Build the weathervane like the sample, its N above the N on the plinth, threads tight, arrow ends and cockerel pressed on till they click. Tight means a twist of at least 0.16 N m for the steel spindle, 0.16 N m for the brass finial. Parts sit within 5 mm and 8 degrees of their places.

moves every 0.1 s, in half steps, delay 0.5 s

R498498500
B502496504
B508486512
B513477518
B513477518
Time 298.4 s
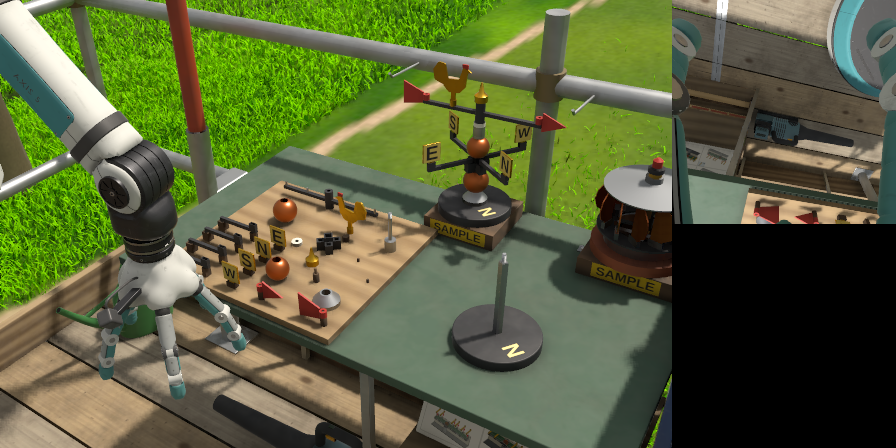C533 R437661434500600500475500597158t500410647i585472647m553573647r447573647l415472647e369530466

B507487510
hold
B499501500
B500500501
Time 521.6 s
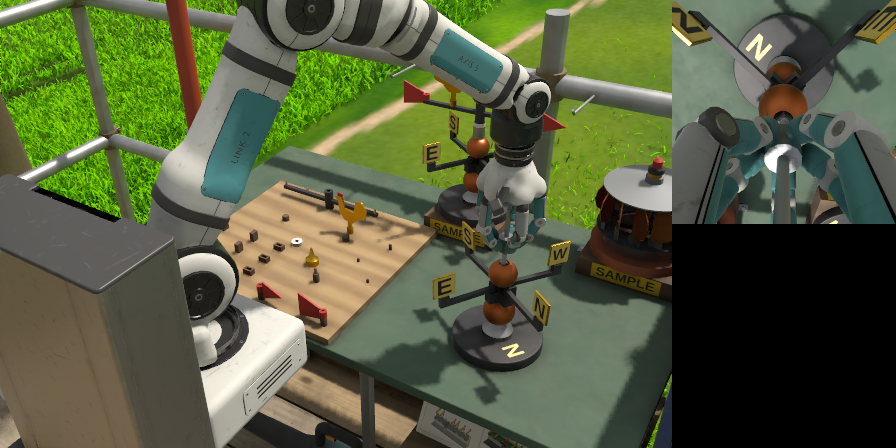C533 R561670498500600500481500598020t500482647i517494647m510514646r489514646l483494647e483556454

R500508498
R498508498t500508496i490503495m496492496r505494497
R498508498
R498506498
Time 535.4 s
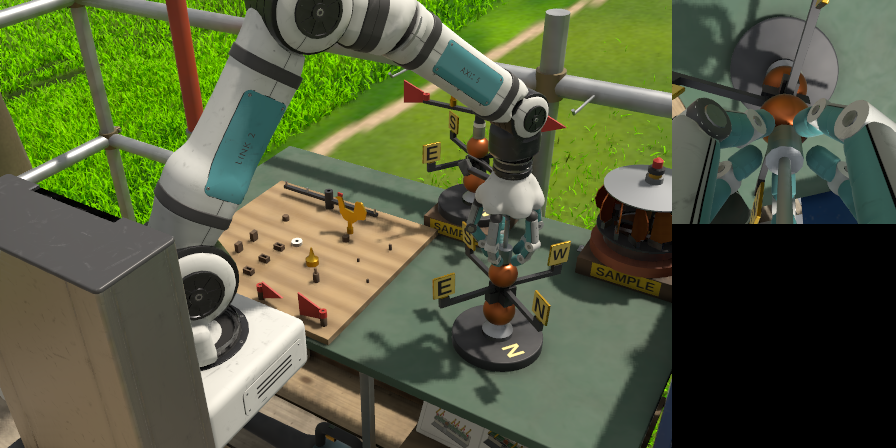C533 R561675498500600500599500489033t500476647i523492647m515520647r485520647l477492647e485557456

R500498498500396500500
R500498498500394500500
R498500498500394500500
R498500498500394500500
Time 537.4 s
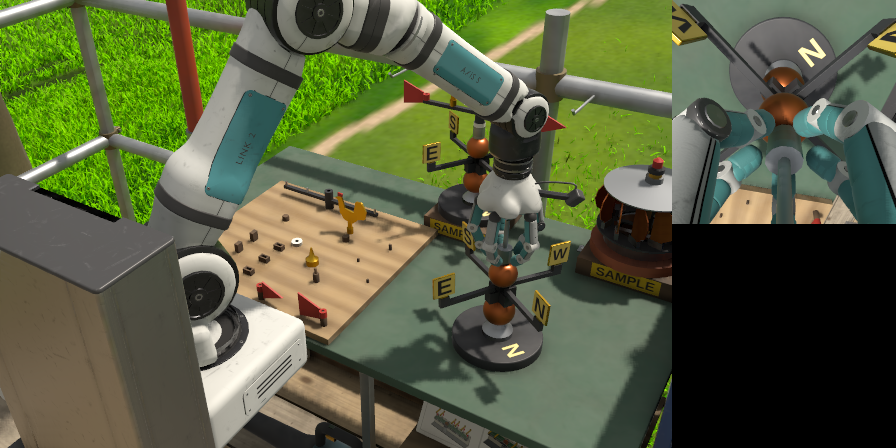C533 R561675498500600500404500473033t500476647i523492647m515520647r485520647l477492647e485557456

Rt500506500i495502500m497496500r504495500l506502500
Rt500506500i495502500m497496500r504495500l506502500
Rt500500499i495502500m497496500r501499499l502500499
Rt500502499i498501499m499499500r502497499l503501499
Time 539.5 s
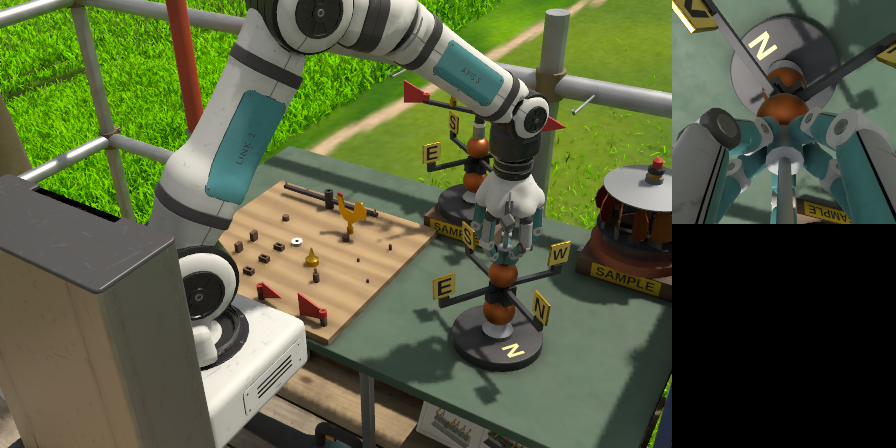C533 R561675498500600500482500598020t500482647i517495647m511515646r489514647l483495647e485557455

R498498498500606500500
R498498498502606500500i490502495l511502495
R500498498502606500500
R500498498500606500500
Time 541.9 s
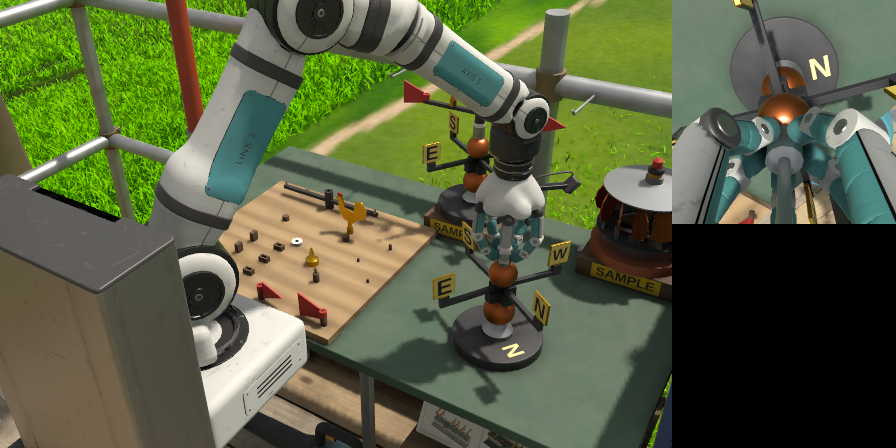C533 R561676498500600500424500435020t500482647i517494647m511515646r489514647l483494647e485557455

R498500498500490500500m501501500r500501500
R498500498500484500500t500499499i501499499r500501499l499500499
R500500498500474500500t500499500i501499500m501501500
R500500498500454500500t500495500i504498500m503503500r497504500l496499500
R498498498500424500500t500495500i505498500m503504500r497505500l494498500
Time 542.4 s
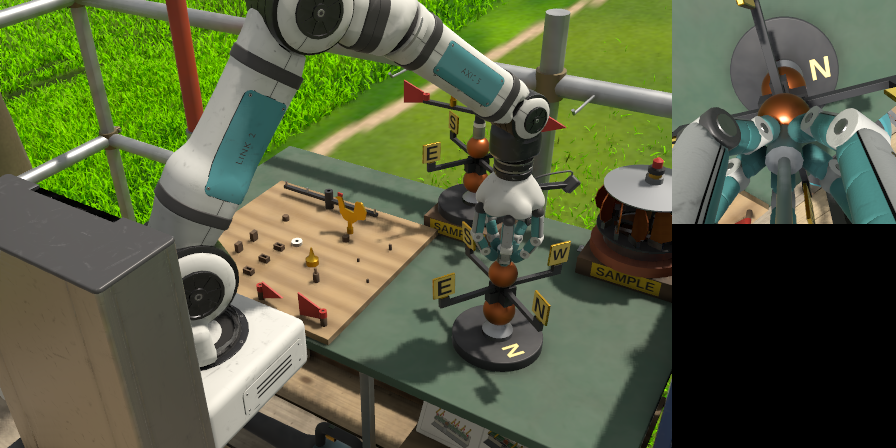C533 R561675498500600500426500433022t500481648i518494647m511516647r488515648l482494648e485557455

R498498498500402500500i504499500m502503500l496499500
R498498498500396500500t500499499i502500500m501501500r499502499
R500500498502394500500
R500500498502394500500
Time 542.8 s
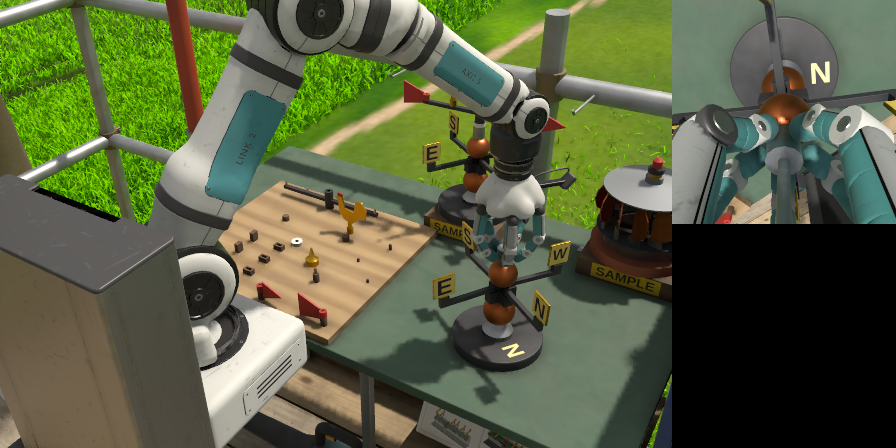C533 R561676498500600500443500418026t500479647i520493647m512517647r487517647l481493647e485557456

R500500498500394500500
R498498498500394500500
R498498498500396500500
R498498498500396500500
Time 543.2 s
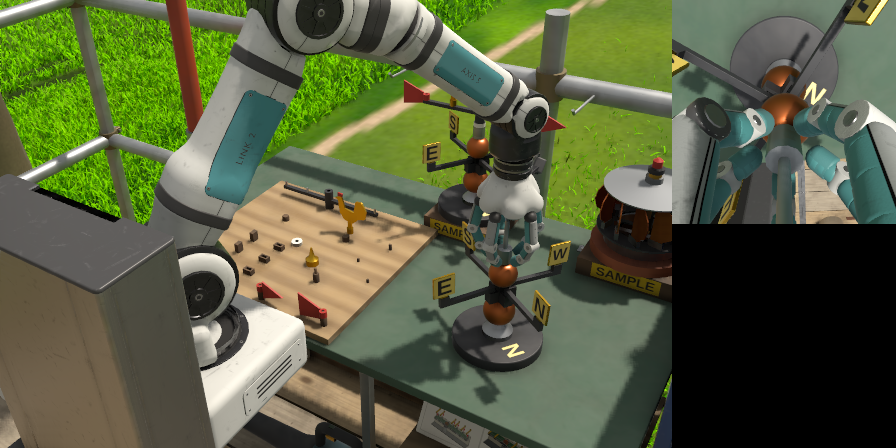C533 R561675498500600500505500400034t500475647i524492647m514520647r485520647l477492647e485557456

R500500498500394500500r501500500
R500500498500394500500
R500500498500394500500
R498500498500394500500l500500499
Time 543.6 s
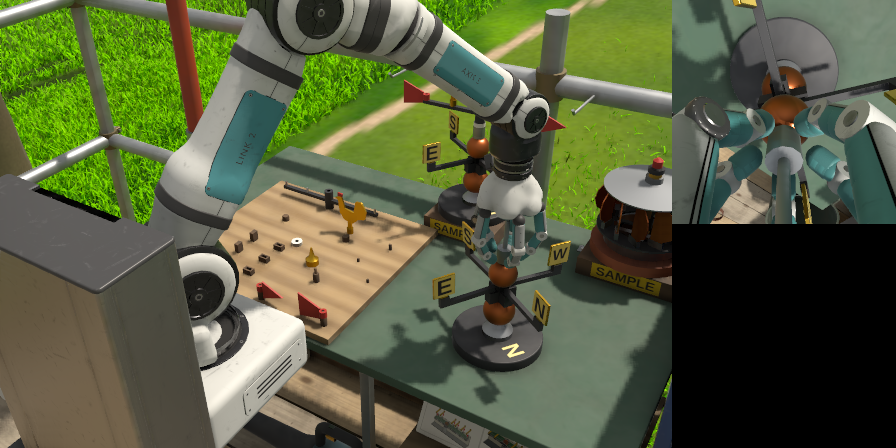C533 R561675498500600500581500441034t500475646i524493647m514520647r485520646l477492647e485557456

R498500498500394500500
R498498498500394500500
R500498498500394500500
R500498498500394502500
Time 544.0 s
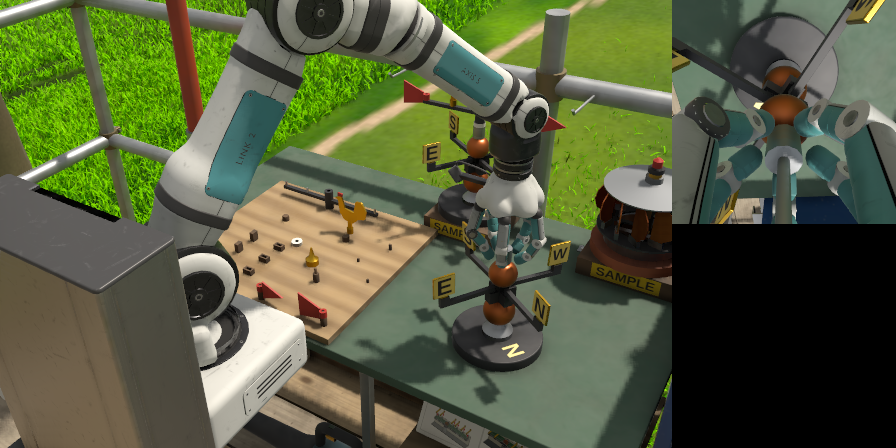C533 R561676498500600500600500507033t500475646i524493647m514520647r486520646l477492647e485557456

R500500498500396502500
R498500498500396500500
R498500498502394500500
R498498498502394500500
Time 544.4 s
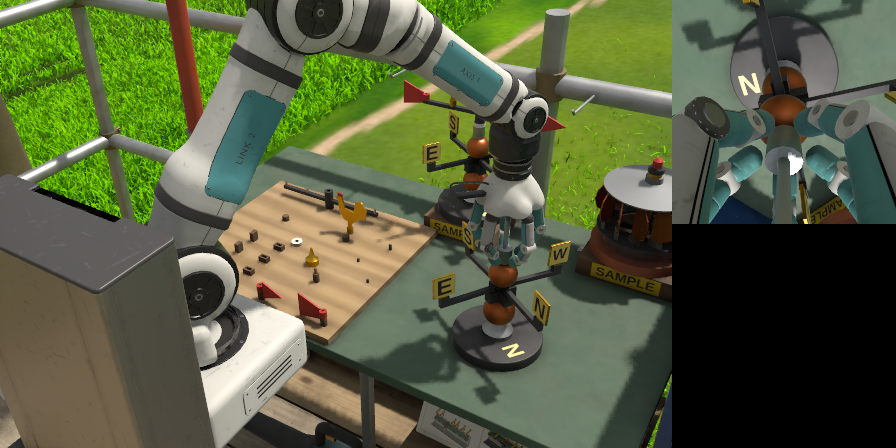C533 R561675498500600500557500582033t500475646i524493647m514520647r486520646l477492646e485557456

R499498496500394500500
R500500498500394498500
R498500498500394500500
R498498498500394500500
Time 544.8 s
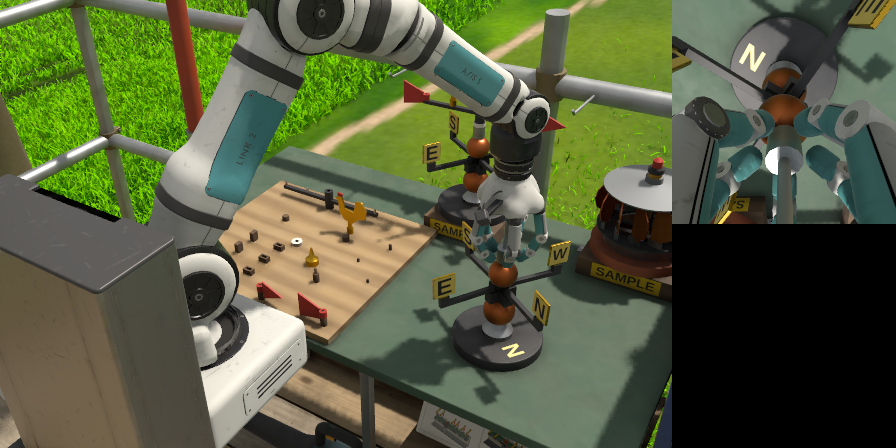C533 R561676498499600500481500598033t500475646i524493647m514520647r486520646l477492646e485557456

R500498498500394500500
R500500498502400500500
R498500498502418500500
R498500498500440500500
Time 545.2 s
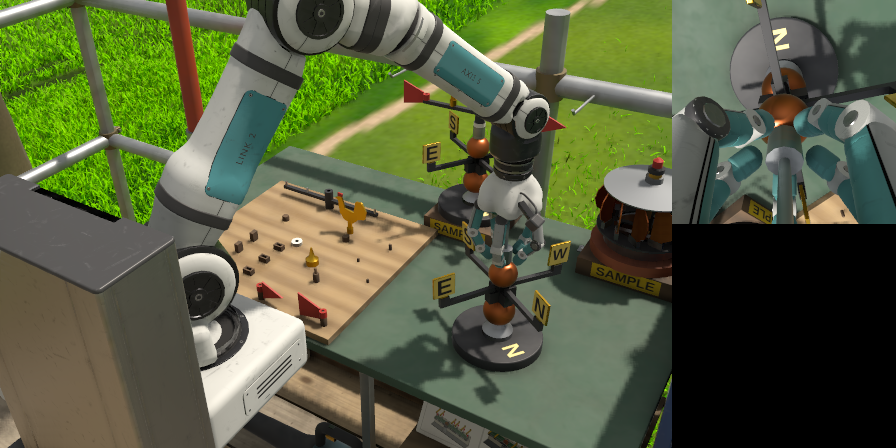C533 R561676498500600500423500563033t500475646i524493647m514520647r486520646l477492646e485557456

R498498498500468500500
hold
hold
R500500498i499500500r499500500
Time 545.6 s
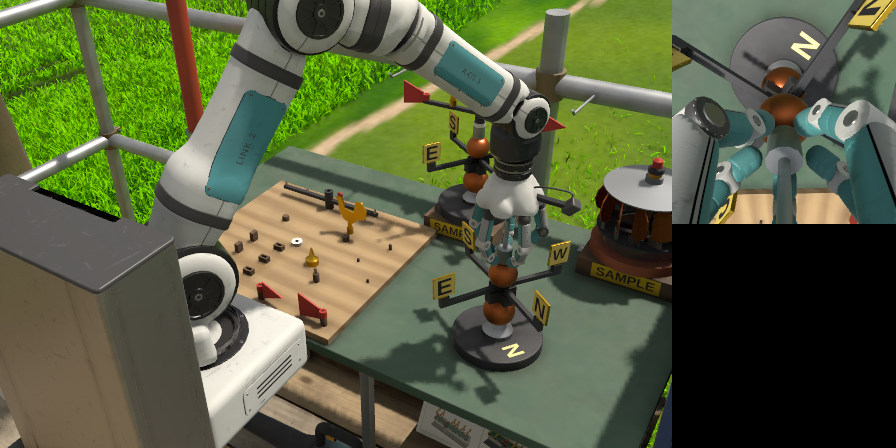C533 R561676498500600500401500487033t500475646i524493647m514520647r486520646l477492646e485557455

Rt500503500i496501500m498497500r501497500l503501500
Rt500504500i495501500m497496500r502496500l504501500
Rt500504500i495502500m497496500
Rt500505500i495502500m497496500r503496500l504501500
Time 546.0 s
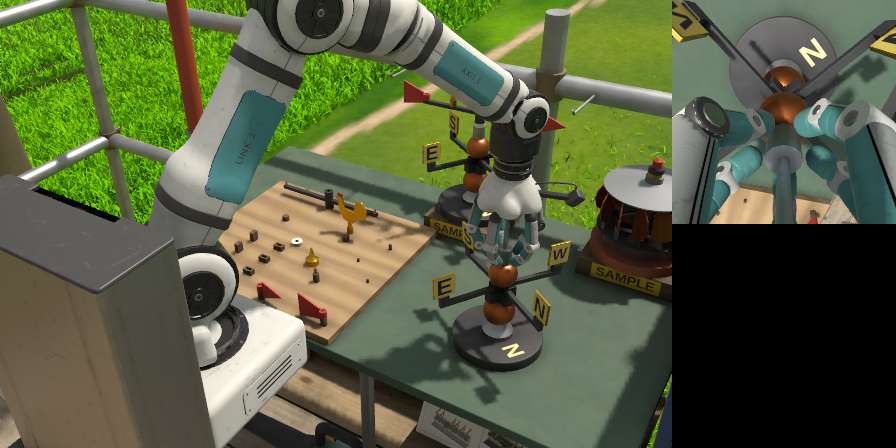C533 R561675498500600500404500473033t500475646i524493647m514520647r486520646l477492646e485557456

Rt500504500i495502500m497496500r503497500l504501500
Rt500505500i499500499m497495499r503496500l504502500
Rt500501500i497501499m498498499r501499500l501500500
Rt500504498i492502496m496494496r504495497l505502497
Rt500507496i488504494m493491494r506492494l509503495
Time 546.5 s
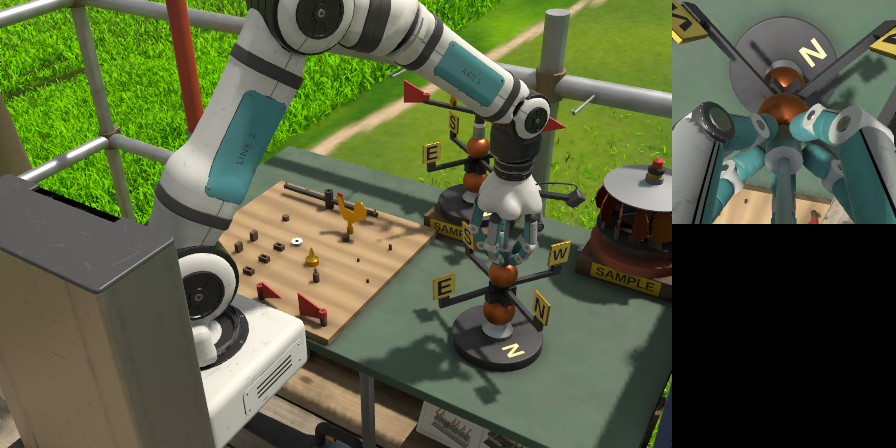C533 R561676498500600500404500473024t500480646i519494647m512516647r488516646l481494646e485557456

Rt500506496i490503495m494492495r505493495l507503496
R498500498500514500500
R498498498500538500500l507502496
R498498498500564500500i492503496m495493496
R498498498500588500500
R500498498500602500500
R500498498500606500500t500507497i490504495m493493495r505493496l508502496
